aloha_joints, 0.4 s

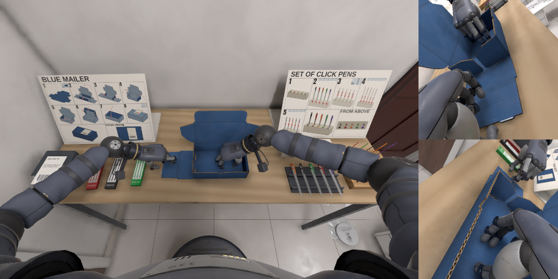R joints 51 39 -81 93 85 -46 -49, 459 -81 20, 5 0 -100, 0 100 0, 31, tips 15 23 125, 24 70 125, 6 70 126, -10 40 66, -21 39 59. L joints 22 47 -44 90 96 -52 -70, 458 183 13, 4 -20 -98, -20 96 -20, 29, tips 16 -17 107, 16 -77 108, 6 -44 74, -10 -40 66, -22 -39 59. Torso joints 769. Base. Head 0 54. Camera 123 -1 671, 58 0 -81, 0 -100 0
[0.390, 0.822, -0.773, 1.568, 1.682, -0.911, -1.225, 0.30, 0.016, -0.017, 0.107, 0.016, -0.077, 0.108, 0.006, -0.044, 0.074, -0.010, -0.040, 0.066, -0.022, -0.039, 0.059, 0.889, 0.688, -1.416, 1.619, 1.483, -0.795, -0.859, 0.33, 0.015, 0.023, 0.125, 0.024, 0.070, 0.125, 0.006, 0.070, 0.126, -0.010, 0.040, 0.066, -0.021, 0.039, 0.059, 0.769, 0.000, 0.000, 0.000, -0.002, 0.948]

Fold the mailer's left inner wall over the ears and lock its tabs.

[0.387, 0.797, -0.768, 1.520, 1.700, -0.916, -1.269, 0.30, 0.016, -0.016, 0.107, 0.016, -0.078, 0.108, 0.006, -0.044, 0.074, -0.010, -0.040, 0.066, -0.022, -0.039, 0.060, 0.857, 0.657, -1.417, 1.548, 1.498, -0.771, -0.920, 0.33, 0.015, 0.024, 0.125, 0.024, 0.070, 0.126, 0.005, 0.070, 0.126, -0.010, 0.040, 0.066, -0.021, 0.039, 0.059, 0.769, 0.000, 0.000, 0.000, -0.002, 0.948]
